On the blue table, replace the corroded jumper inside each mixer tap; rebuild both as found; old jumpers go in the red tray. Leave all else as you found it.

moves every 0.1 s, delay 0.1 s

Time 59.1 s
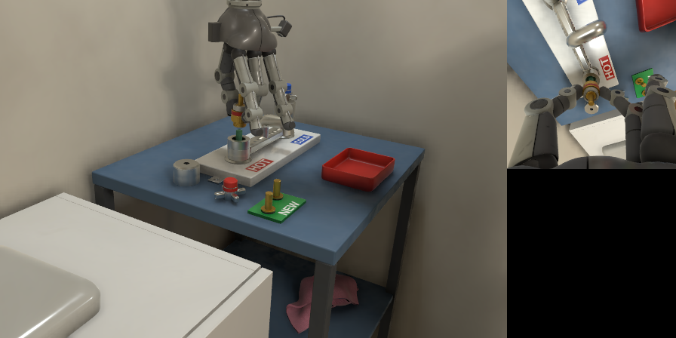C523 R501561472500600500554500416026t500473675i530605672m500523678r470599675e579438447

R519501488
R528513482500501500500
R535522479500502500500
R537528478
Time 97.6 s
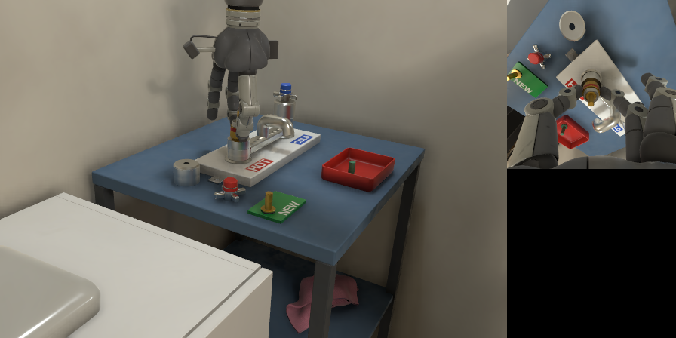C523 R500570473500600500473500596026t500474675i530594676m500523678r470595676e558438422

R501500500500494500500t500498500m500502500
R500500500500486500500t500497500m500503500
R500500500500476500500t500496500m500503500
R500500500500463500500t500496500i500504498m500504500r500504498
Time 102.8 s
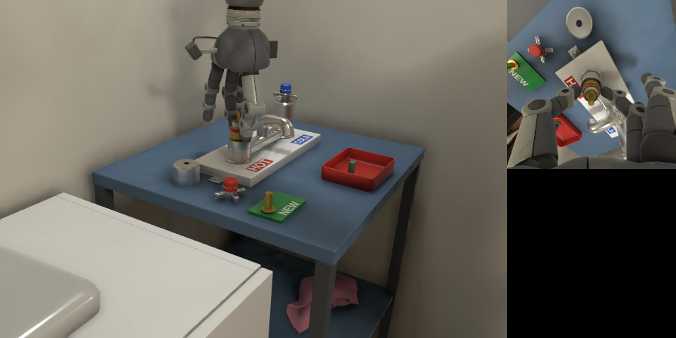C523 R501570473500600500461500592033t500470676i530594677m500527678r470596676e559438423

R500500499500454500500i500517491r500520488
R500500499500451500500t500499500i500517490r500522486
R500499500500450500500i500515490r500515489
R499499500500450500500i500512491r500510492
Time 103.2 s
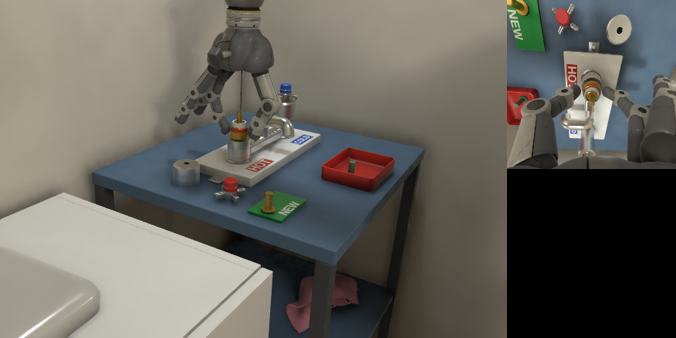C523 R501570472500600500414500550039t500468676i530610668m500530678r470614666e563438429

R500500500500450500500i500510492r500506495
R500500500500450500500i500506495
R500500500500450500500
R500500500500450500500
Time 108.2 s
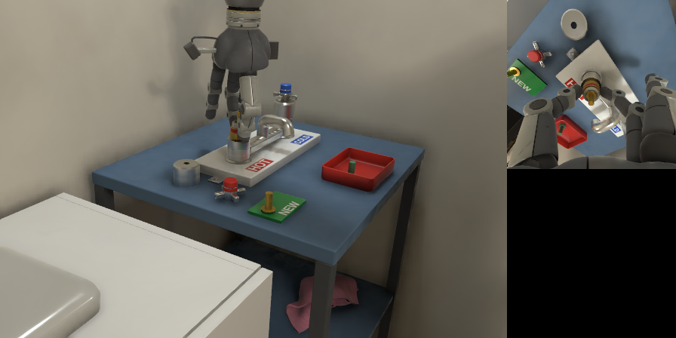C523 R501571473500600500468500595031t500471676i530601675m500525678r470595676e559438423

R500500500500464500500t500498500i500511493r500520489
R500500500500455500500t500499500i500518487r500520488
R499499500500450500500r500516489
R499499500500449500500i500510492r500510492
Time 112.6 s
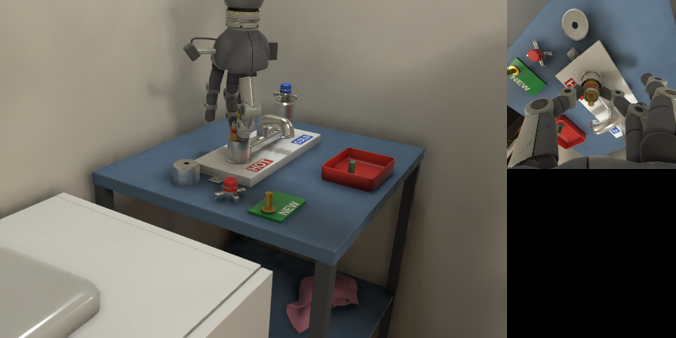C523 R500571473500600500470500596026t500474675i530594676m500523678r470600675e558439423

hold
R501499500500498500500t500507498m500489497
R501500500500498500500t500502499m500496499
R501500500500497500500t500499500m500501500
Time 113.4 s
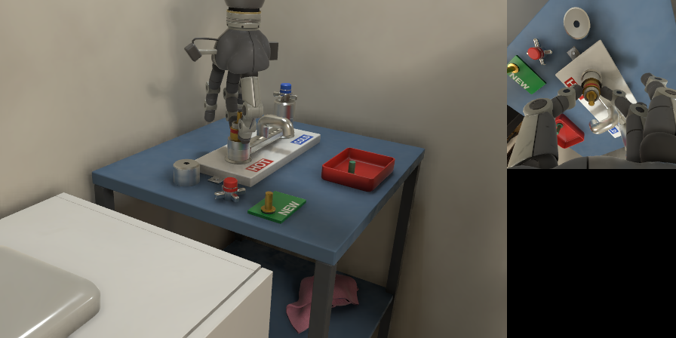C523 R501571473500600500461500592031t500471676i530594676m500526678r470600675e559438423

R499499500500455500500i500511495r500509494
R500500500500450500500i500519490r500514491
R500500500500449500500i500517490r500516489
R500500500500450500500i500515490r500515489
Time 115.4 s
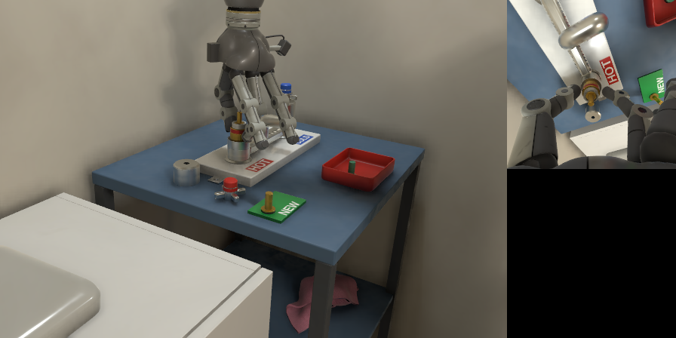C523 R501571472500600500551500414038t500468676i530624657m500530678r470625657e577442450

hold
hold
R500500500500501500500t500504500m500495500
hold
R500500500500502500500t500504500m500495500
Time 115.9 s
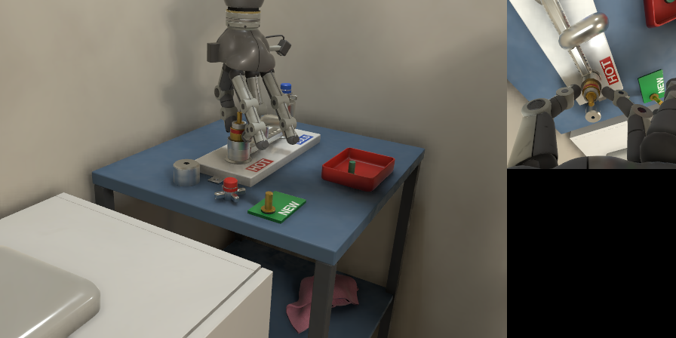C523 R501571472500600500551500414035t500470676i530624657m500528678r470625657e577442450

R500500500500503500500t500504500m500495500
R500500500500503500500t500504500m500495500
R500500500500505500500t500503499m500494498r500499501
R500500500500514500500t500511496i500495504m500481492r500494505
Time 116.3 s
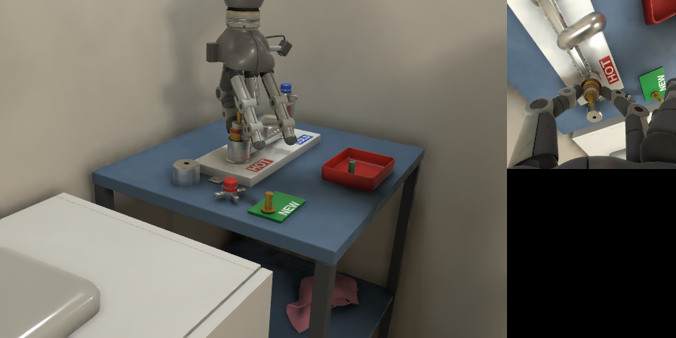C523 R501571472500600500547500412028t500473676i530624657m500524679r470625657e577442450

R500500500500524500500t500519493i500493506m500469486r500493506
R500500500500536500500t500522491i500492506m500466484r500492506
R500499500500545500500i500492506r500492506
R500499500500548500500t500522492i500492506r500492506
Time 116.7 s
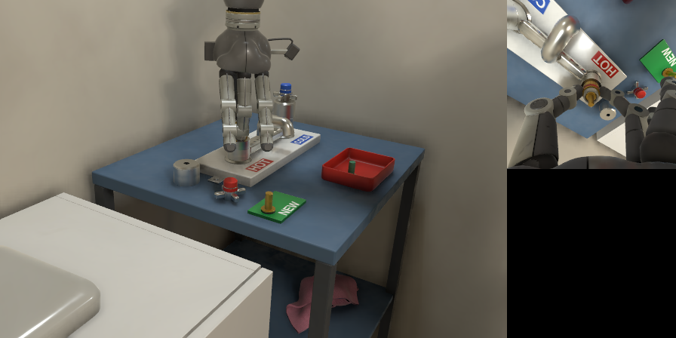C523 R501571472500600500514500401025t500474675i530618662m500522677r470618662e575441447

R500499500500548500500i500492505r500492505
R500499500500549500500i500492505r500492505
R500499500500549500500i500492505r500492505
R500499500501549500500i500492505r500492505e490496482
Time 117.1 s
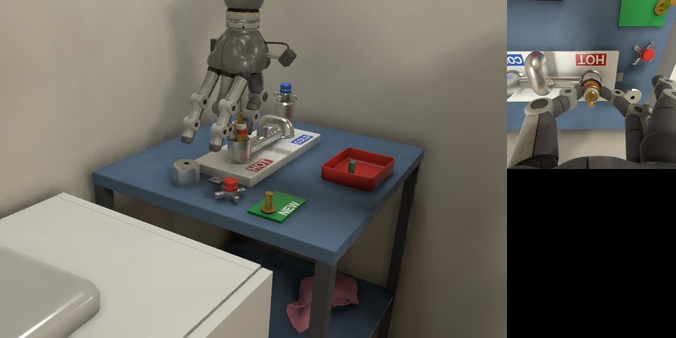C523 R500571472500600500443500418025t500474675i530609668m500522677r470608669e571440442

R500499500500549500500i500492504r500492505
R500499500500548500500i500492504r500492504
R500499500500548500500i500493504
R500499500500545500500
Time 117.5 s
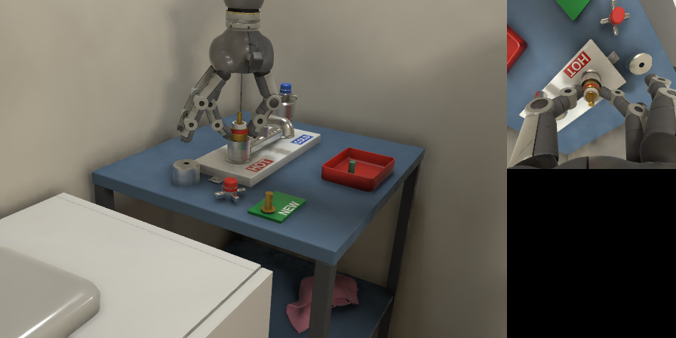C523 R500571472500600500402500478025t500474675i530599674m500522677r470599674e567438435

R500499500500540500500r500497501
R501499500500531500500
R501499501500521500500
R501499501500511500500
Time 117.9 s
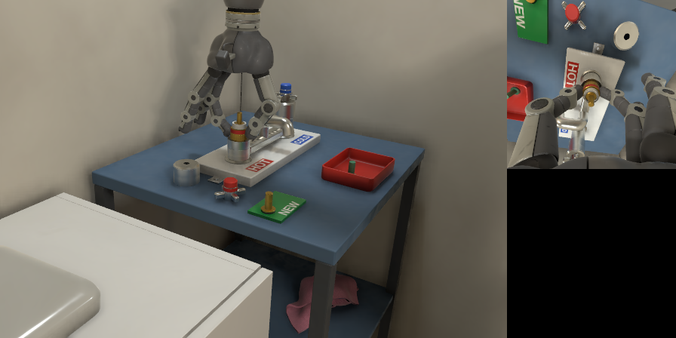C523 R500571472500600500408500540024t500475675i530595677m500522677r470594676e564438431

R500499500
hold
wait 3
R500498499
hold
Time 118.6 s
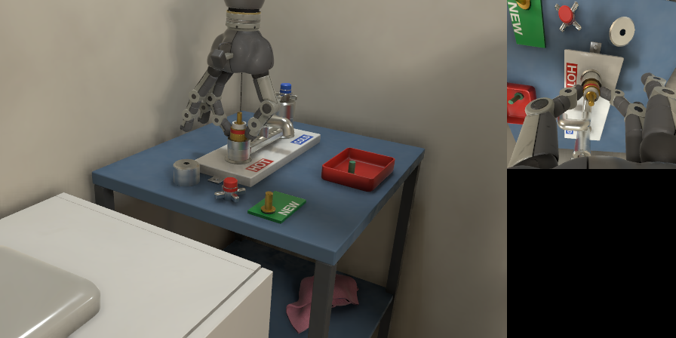C523 R501571473499600500410499545024t500475675i530595677m500522677r470594676e563438430

hold
R500498499500512500500
R500498499500523500500
R500498499500531499500
R500499500500535499500
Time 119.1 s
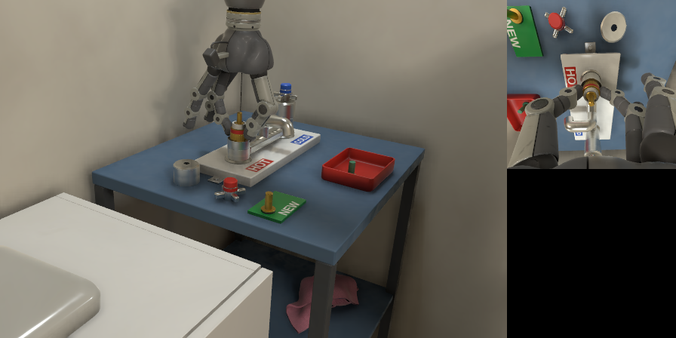C523 R500571472499600500419499558025t500475675i530595677m500523677r470594676e563438428

R502499502500530500500
R504499502500521500500
R503499502500512500500
hold
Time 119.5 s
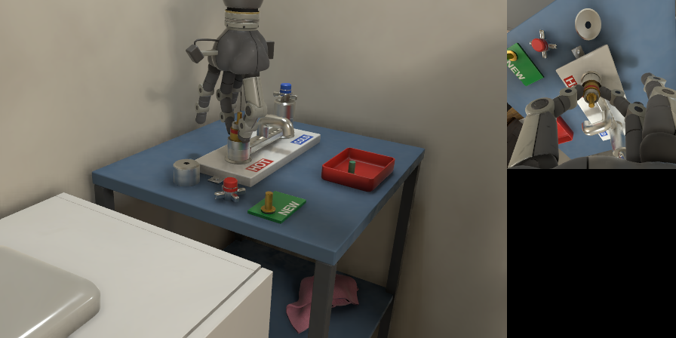C523 R500571472499600500449499586024t500475675i530595677m500523678r470594676e560438425

hold
R503499502t500516494m500474490
R503499502500500499500t500506498m500491497
Rt500499500m500501500
Rt500498500m500502500
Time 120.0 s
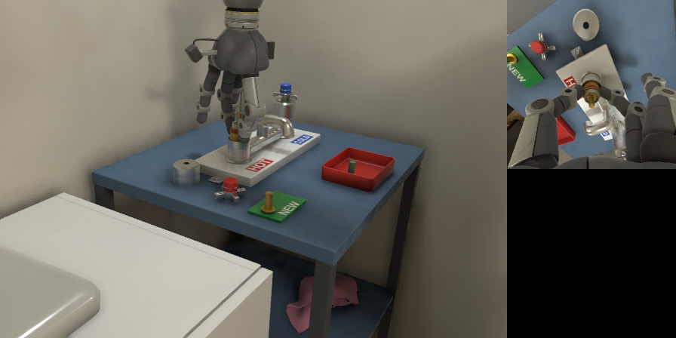C523 R500571472499600500452499588025t500475675i530595677m500523678r470594676e560438424

R503498502t500497500m500503500
R502496501500501500500t500496500m500503500
R500491500t500494500i500515492m500505500r500514493
R500485499t500496500i500517491r500517491
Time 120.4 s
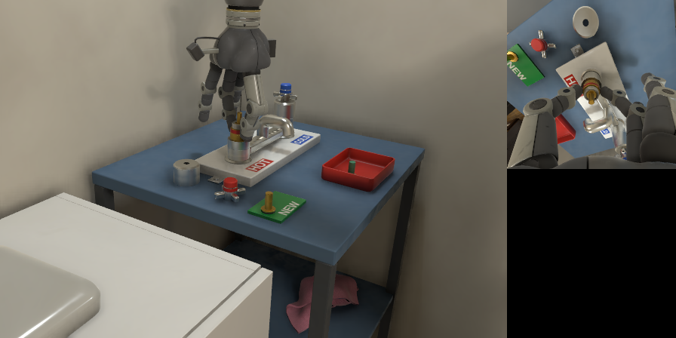C523 R501570473500600500453500588032t500471676i530595677m500526678r470594676e560438424

R499478499t500491500i500522486m500510500r500517490
R497478498r500516489
R489490492i500511492r500513490
R480506484500501500500i500508494r500510492
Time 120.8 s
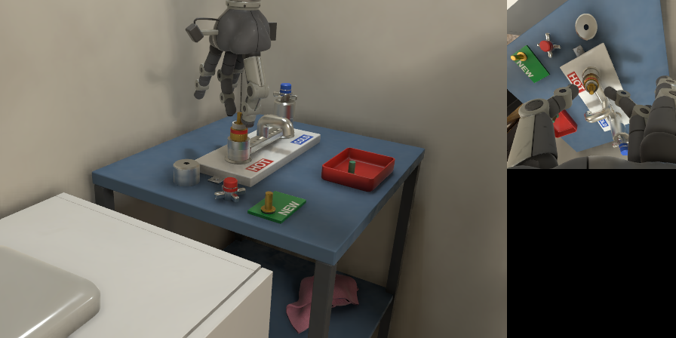C523 R500563472499600501453499588045t500465676i530614666m500533678r470611667e563434422

R471519477500502500500r500506495
R467524474500502500500i500503497
R469524476500502500500
R474521480500502500500
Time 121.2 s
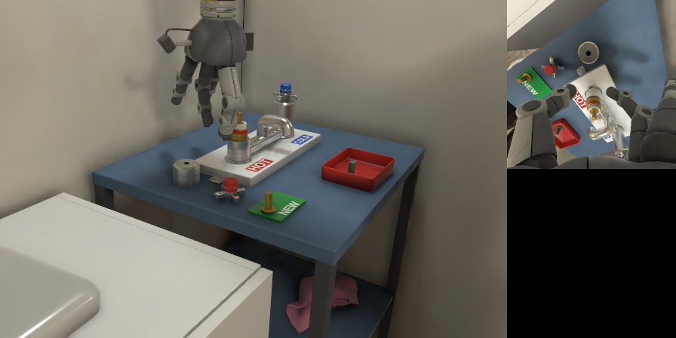C523 R488568463500600500455500589054t500461676i530623658m500538678r470624657e555440419

R482516485
R487511490
R492506494
R495503497
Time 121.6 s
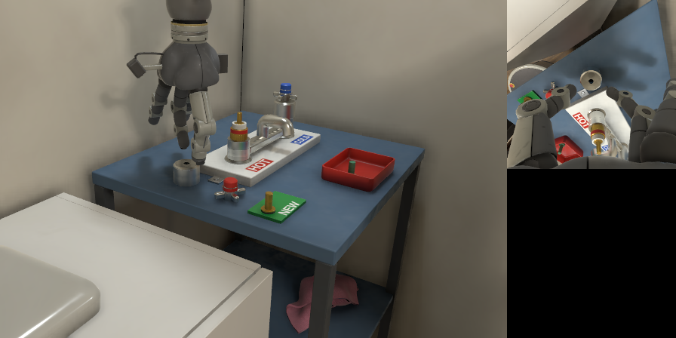C523 R479575457501600500457500590054t500461676i530625657m500538678r470625657e548448417

R499502499
hold
hold
hold
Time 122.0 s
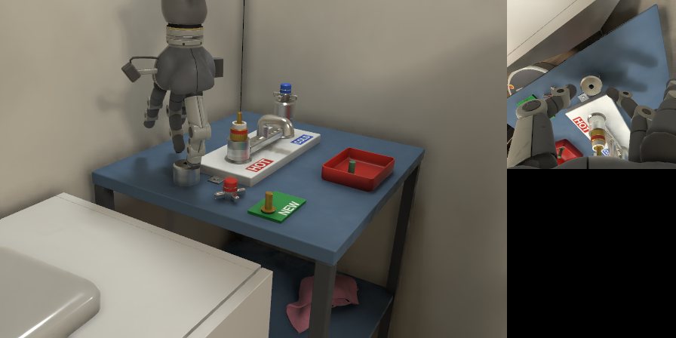C523 R478576456500600500457500590054t500461676i530625657m500538678r470625657e548449417

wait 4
R500503500
R500507500
R500512500
R500515500
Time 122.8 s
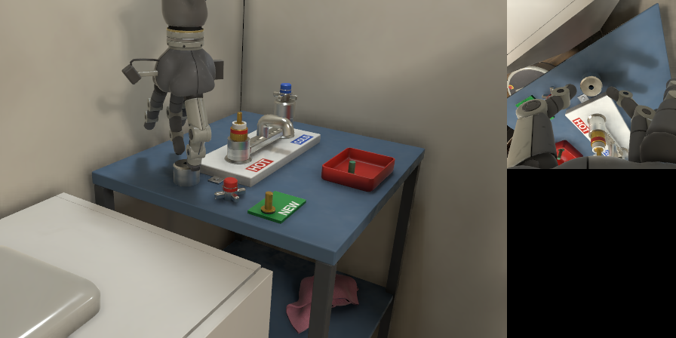C523 R478578456500600500457500590054t500461676i530625657m500538678r470625657e547449417

R501514500
R501511500
R500507500
R500504500
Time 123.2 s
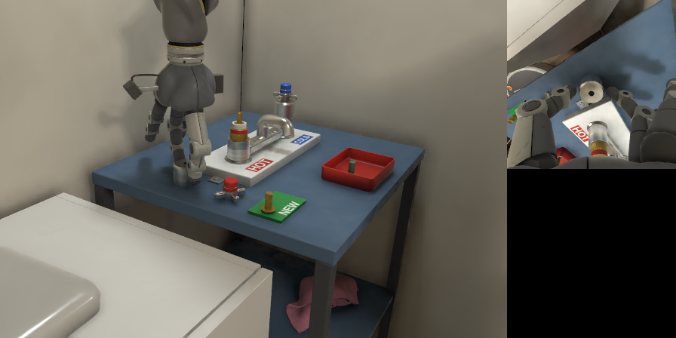C523 R478584456500600500457500590054t500461676i530625657m500538678r470625657e545453418

hold
R500500500
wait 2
Rt500504500m500496500
R500500500t500505500m500495500
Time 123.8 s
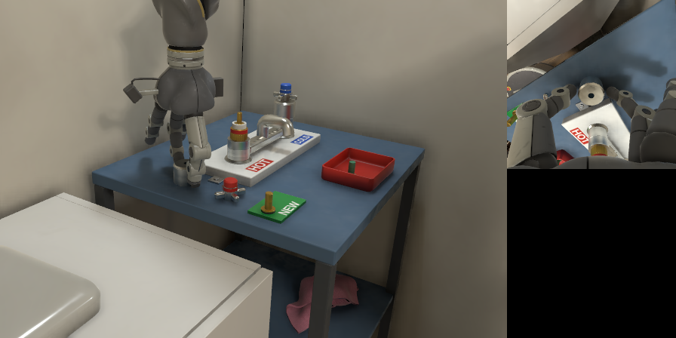C523 R478585456500600500457500590054t500461676i530625657m500538678r470625657e545453418

Rt500505500m500495500
Rt500505500m500495500
Rt500505500m500495500
Rt500505500m500495500
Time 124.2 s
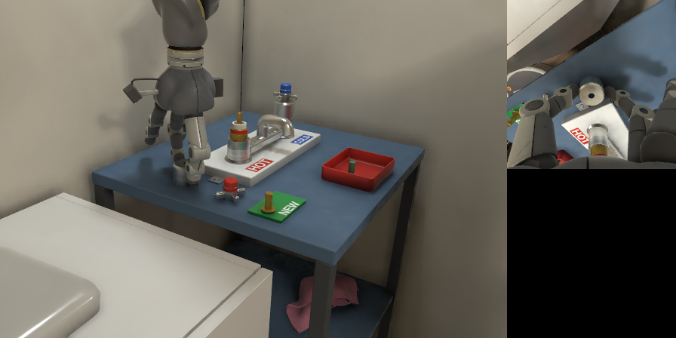C523 R478585456500600500457500590044t500465676i530625657m500532678r470625657e545453418

R500499500t500502499m500496499
R500497500t500505498i500495504m500490497r500495504
R500492501t500509497i500493506m500485495r500493506
R501484501500499500500i500493506m500485495r500493506
R505474504500496500500t500510498i500492506m500485496r500492506
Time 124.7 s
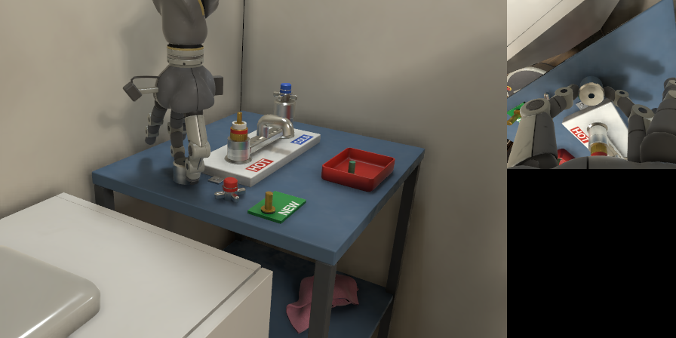C523 R478583456500600500457500590040t500467676i530621660m500530678r470621660e545452418

R510465507500492500500i500492506r500492506
R516460512500488500500i500492506r500492506
R521458517500486500500i500492505r500492505
R526461521499485499500i500492505r500492505
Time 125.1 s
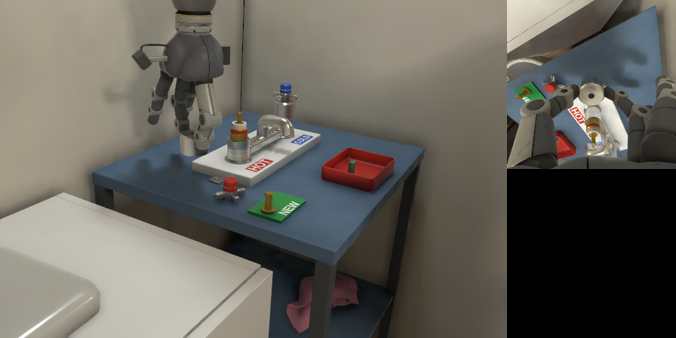C523 R481572458499600500449499586039t500467676i530613666m500530678r470613666e553443418

R529466523499486499500i500492505r500492505
R528475522500488499500i500492505r500492505
R525484519500491499500
R519495514500494499500
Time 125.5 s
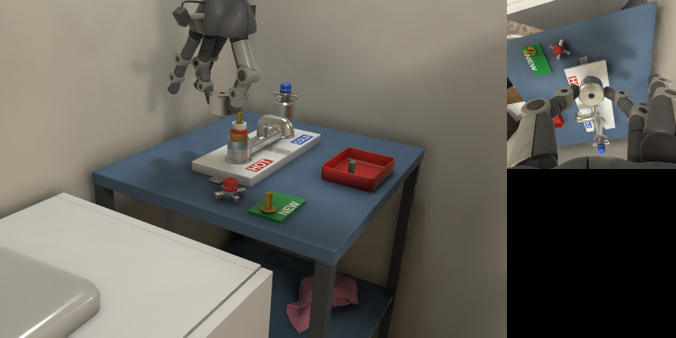C523 R494555468499600500430499571039t500468676i530602673m500530678r470602673e564433421

R512503510500497500500
R506505505
R502504502
R501503500500500499500
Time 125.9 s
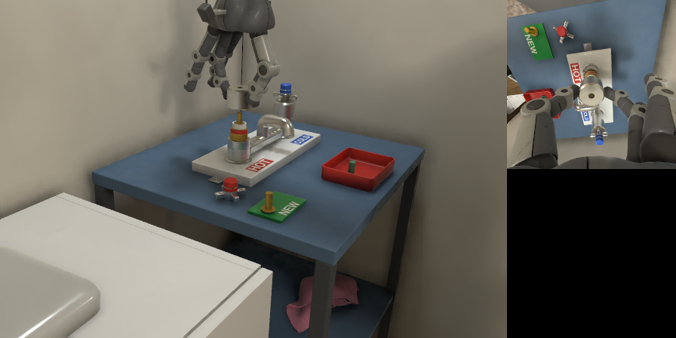C523 R500554473499600500426499567039t500468676i530599675m500530678r470599675e568431424

hold
hold
R500499500
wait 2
R500501500
R500505500
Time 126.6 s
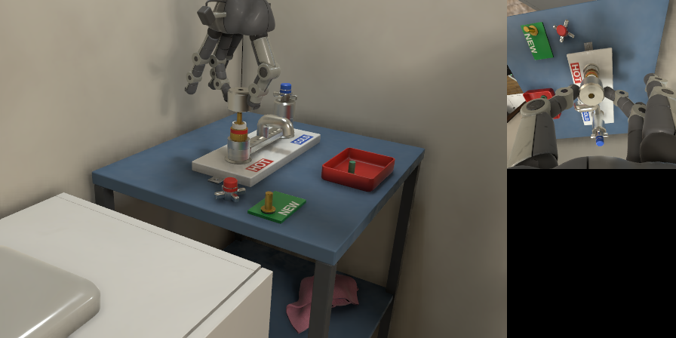C523 R501555473500600500426500567039t500468676i530599675m500530678r470599675e567432424

R500513500
R500521500
R500524500
R500522500
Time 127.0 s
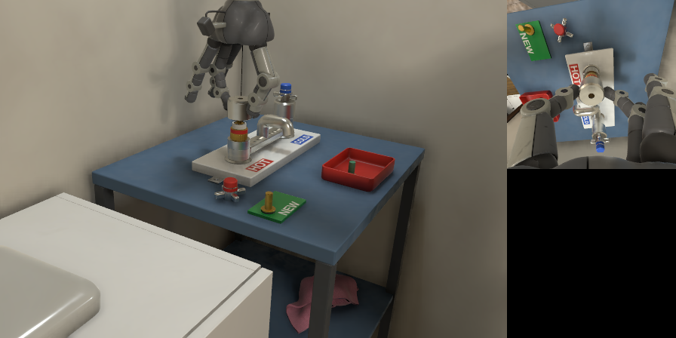C523 R501561473500600500426500567039t500468676i530599675m500530678r470599675e565434425

R501516500
R500510500
R500506500
R500504500
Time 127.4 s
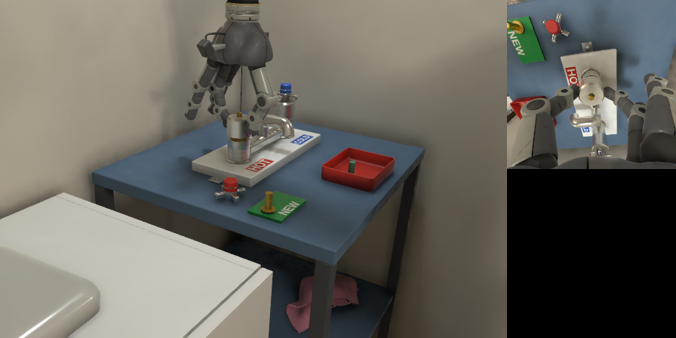C523 R501568473500600500426500567039t500468676i530599675m500530678r470599675e562437427

hold
hold
hold
R500500500500499500500t500507498m500489497
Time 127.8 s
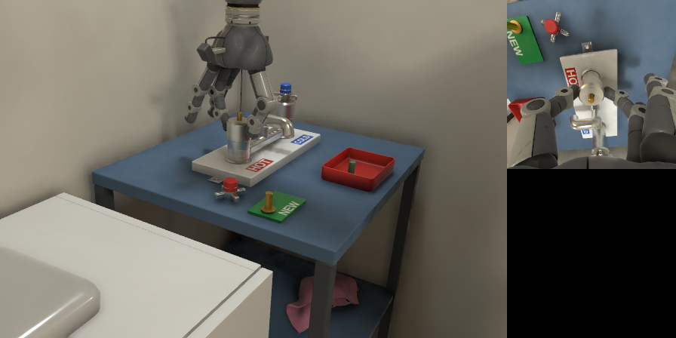C523 R501569473500600500426500567039t500468676i530599675m500530678r470599675e562438427

Rt500502499m500496499
R500499500t500499500m500501500
R500497500t500498500m500502500
R500491500t500497500m500503500
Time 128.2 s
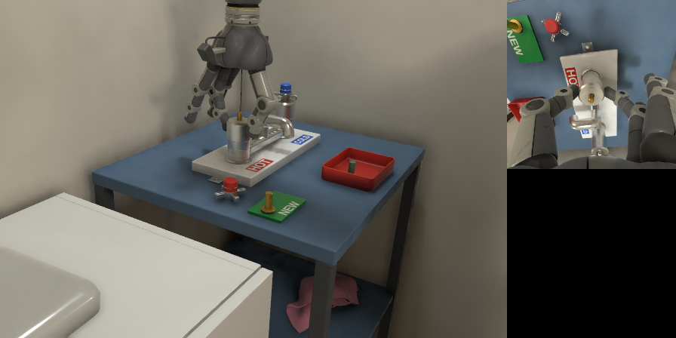C523 R501569473500600500425500566041t500466676i530599675m500531678r470599675e562438427

R501485500t500501500i500526482m500497500r500526482
R501477500t500506499i500522485m500491498r500522485
R500473498t500510498i500510493m500486497r500510493
R499480490500499500500t500511498m500486496
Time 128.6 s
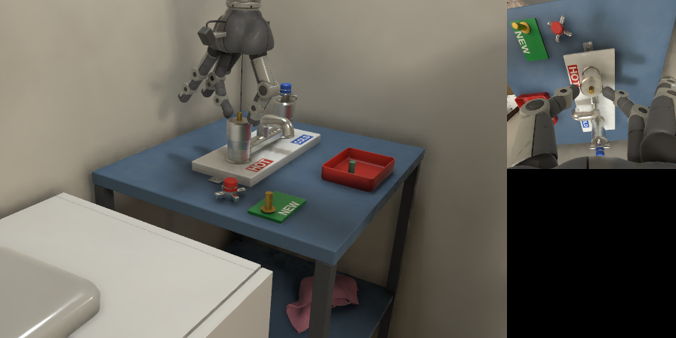C523 R501561473500600500425500566036t500468675i530618663m500527677r470618663e565435426

R499493481500496500500t500509498i500495504m500489497r500495504
R499508471500491500500t500498501i500513489m500504502r500513489
R498519463500486500500t500496502m500509504
R498526459500484500500t500496502i500512490r500512490
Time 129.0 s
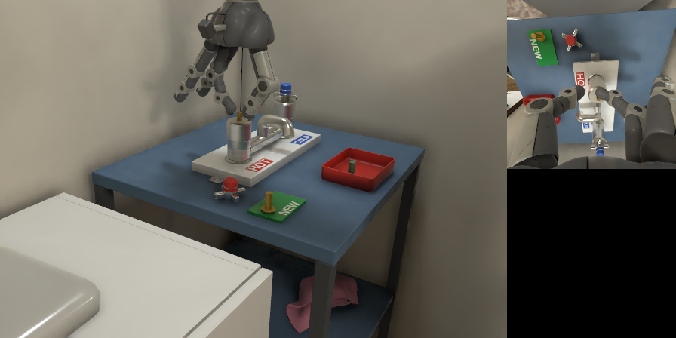C523 R500560463500600500419500559022t500475674i530615665m500520676r470615665e567431422

R497528459500484500500i500508492r500509492
R498525465500486500500i500505496r500505496
R499521471500488500500i500505496r500504496
R500516480500492500500r500501498
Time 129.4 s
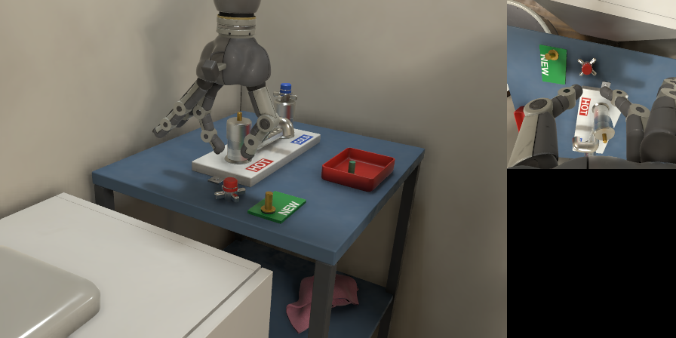C523 R498572446500600501408500539031t500472676i530622659m500526678r470624658e563433418

R499511486499496500500i500501499r500501499
R499507491i500501499
R500504495
R501502498500500500500
